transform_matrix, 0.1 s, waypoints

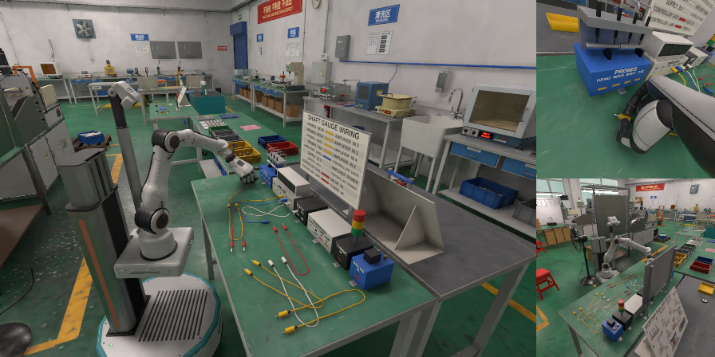R 488 478 819, 15 25 -96, 85 -52 0, 0, tips 25 51 154, 26 79 156, 9 62 91, -14 58 81, -31 58 74. Base. Camera 540 -1045 1554, 4 91 -42, 100 -4 0
matrix: 0.501 0.852 0.154 0.488 0.816 -0.524 0.245 0.478 0.289 0.003 -0.957 0.819; gripper: 0.000; thumb: 0.025 0.051 0.154; index: 0.026 0.079 0.156; middle: 0.009 0.062 0.091; ring: -0.014 0.058 0.081; little: -0.031 0.058 0.074
base: 0.000 0.000 0.000

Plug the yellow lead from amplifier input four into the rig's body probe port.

matrix: 0.500 0.852 0.155 0.489 0.815 -0.524 0.247 0.477 0.292 0.003 -0.957 0.845; thumb: 0.026 0.058 0.151; index: 0.027 0.072 0.152; middle: 0.009 0.063 0.090; ring: -0.014 0.060 0.079; little: -0.030 0.058 0.074
base: 0.000 0.001 0.000
